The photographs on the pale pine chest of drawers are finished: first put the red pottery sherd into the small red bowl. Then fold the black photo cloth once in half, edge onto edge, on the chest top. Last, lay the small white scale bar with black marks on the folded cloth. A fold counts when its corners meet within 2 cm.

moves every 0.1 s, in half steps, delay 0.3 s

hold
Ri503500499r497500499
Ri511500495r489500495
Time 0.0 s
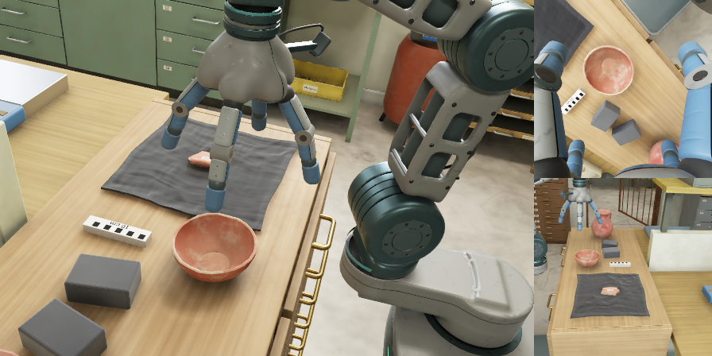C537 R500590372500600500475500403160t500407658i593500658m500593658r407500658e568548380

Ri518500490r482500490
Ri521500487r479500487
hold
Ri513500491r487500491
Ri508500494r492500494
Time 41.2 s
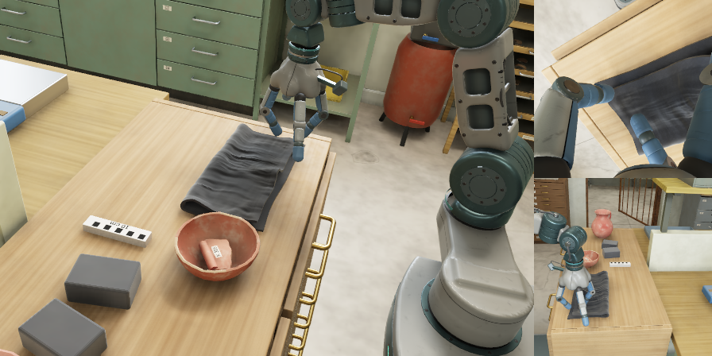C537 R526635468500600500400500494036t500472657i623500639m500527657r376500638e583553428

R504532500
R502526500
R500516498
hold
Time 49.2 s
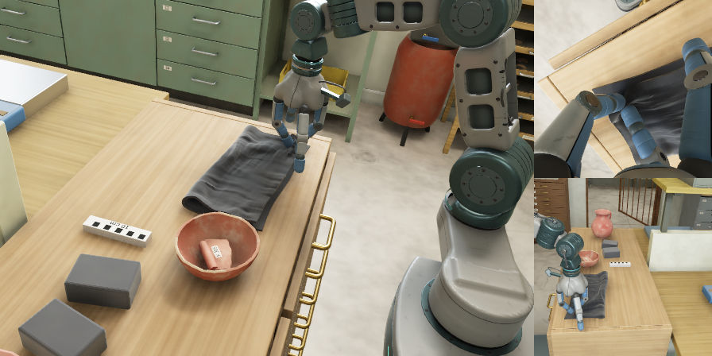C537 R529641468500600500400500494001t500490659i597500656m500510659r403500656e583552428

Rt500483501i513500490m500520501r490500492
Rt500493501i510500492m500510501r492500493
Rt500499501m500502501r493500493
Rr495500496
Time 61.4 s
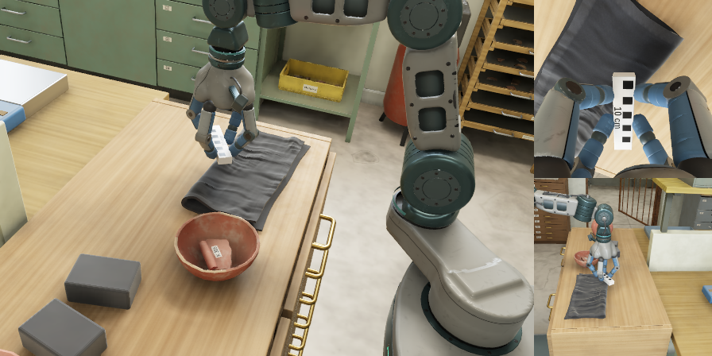C537 R493628438500600500413500549035t500474658i529500657m500528657r473500657e559551416

R579500545500536498500m501485494
R564502536500536500500m502485494
R544508527500536500500m502485494
R540524525500530498500m502485494
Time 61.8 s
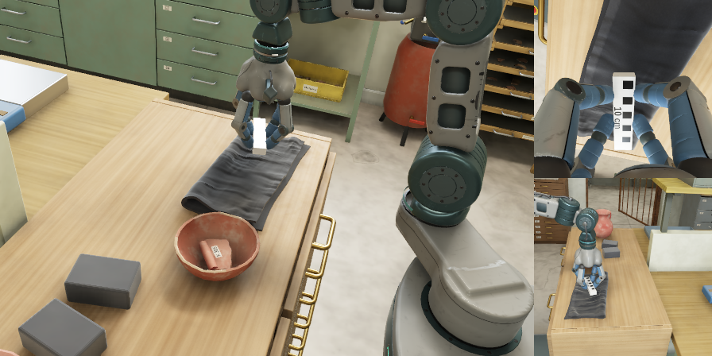C537 R511628449500600500429500571035t500474658i529500657m500528657r473500657e573548417

R544540525500524498500i483500493m502485494
R531542518500518500500m502485494
R512532507500514500500m502485494
R500518500m502485494
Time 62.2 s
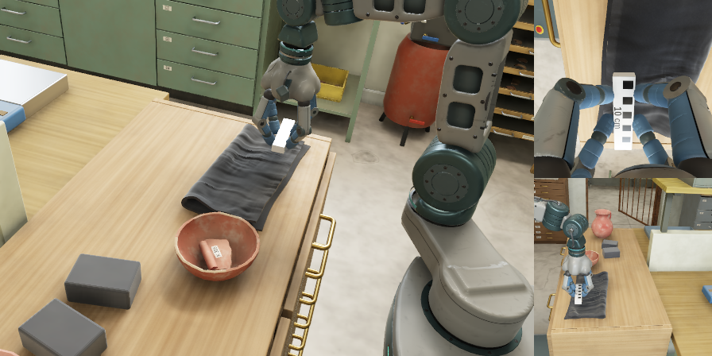C537 R522631455500600500448500586035t500474658i529500657m500528657r473500657e580547417

Rm502485494
R500500500m502485494
Rm502485494
Rm502485494
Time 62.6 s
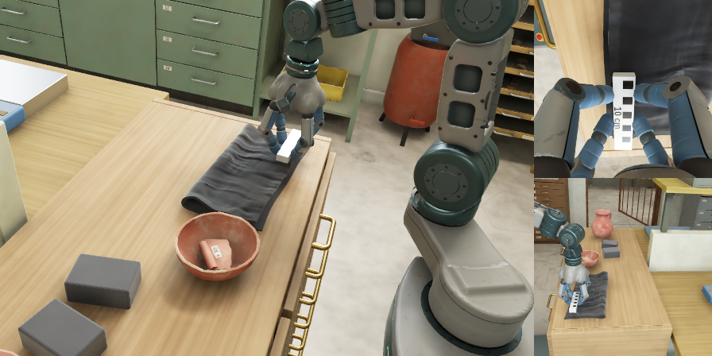C537 R525637457500600500456500590035t500474658i529500657m500528657r473500657e581547418

R498508500m502485494
R498518500m502485494
R498520500m502485494
R498516500m502485494
Rm502485494
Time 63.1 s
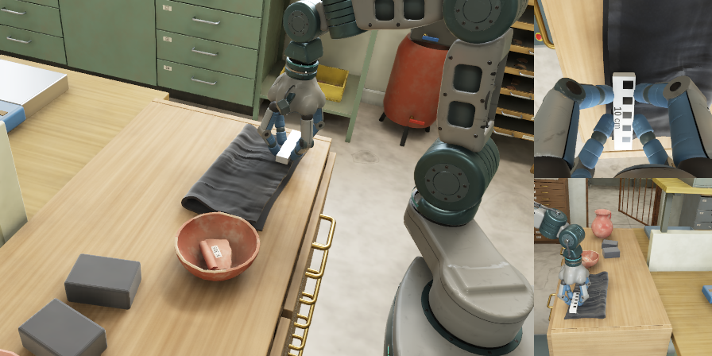C537 R525639457500600500455500590035t500474658i529500657m500528657r473500657e580548419

Rm502485494
R500500500
hold
Rt500511495i484500494
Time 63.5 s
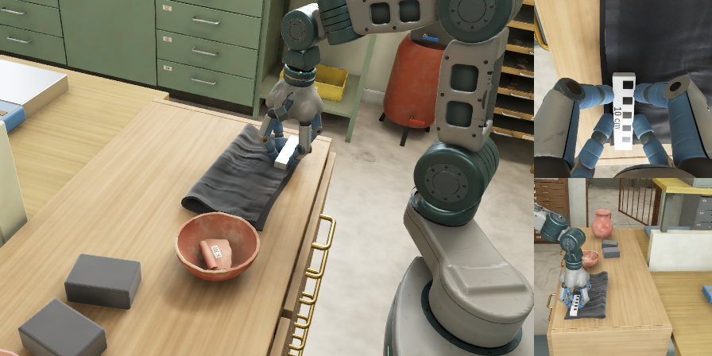C537 R525641457500600500455500590035t500474658i529500657m500528657r473500657e579548419

Rt500507497i489500496m500490496r509500496
Rt500498499i498500499m500499499r500500499
Rt500492500i505500500m500505500r493500501
Rt500492500i506500500m500506500r492500501
Rt500492501i506500500m500506501r492500501
Rt500497500i503500500r496500500
Rm500501500r499500500
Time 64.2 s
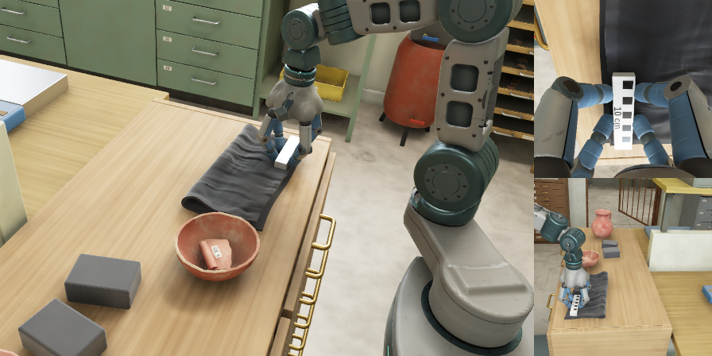C537 R525641457500600500455500590042t500470657i531500657m500531657r470500657e579548419

Rt500501500r501500500
Ri499500500
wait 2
R500486500
R498470498t500494500i506500500m500506500r494500500
R498452498t500490500i510500500m500510500r490500500
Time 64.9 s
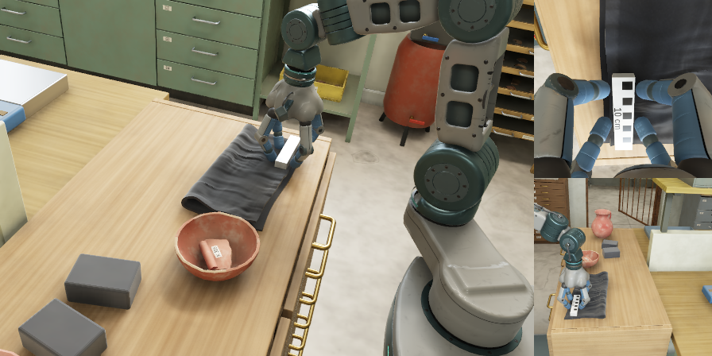C537 R525641457500600500455500590050t500465658i534500657m500535657r466500658e579548419

R496438496
R491424489
R485416481e509500489
R480418473e503500490
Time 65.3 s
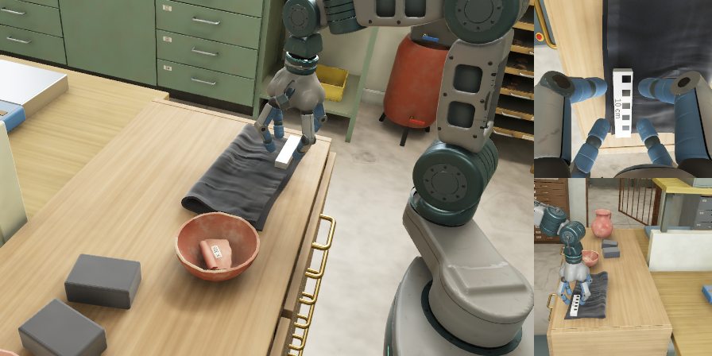C537 R524632456500600500455500589066t500457658i542500657m500542657r458500658e581547417

R476422468e495500490
R474430466
R478442471
R485458479
